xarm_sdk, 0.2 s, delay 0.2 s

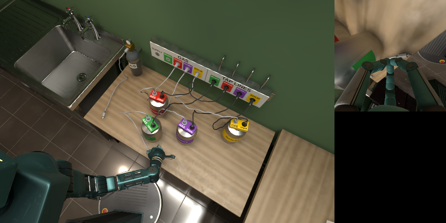R 327 -212 87, 42 28 -87, -84 48 -25, 0, tips 0 -8 153, 7 4 153, -7 4 153. Base. Camera 69 -350 1293, 40 6 -91, 11 -99 -2
arm.set_servo_cartesian([327.5, -211.6, 87.3, -163.9, 25.6, -112.6])
arm.set_gripper_position(0)
arm.move_thumb(0.0, -8.1, 152.7)
arm.move_index(6.7, 3.9, 153.2)
arm.move_middle(-6.8, 3.9, 152.9)
base.move(0.0, 0.0, 0.0)

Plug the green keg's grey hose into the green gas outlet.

arm.set_servo_cartesian([345.1, -206.4, 79.6, -160.9, 28.7, -117.3])
arm.move_thumb(0.0, -4.8, 151.0)
arm.move_index(1.0, 0.8, 150.0)
arm.move_middle(-1.2, 0.2, 150.0)
base.move(0.1, 0.0, 0.0)
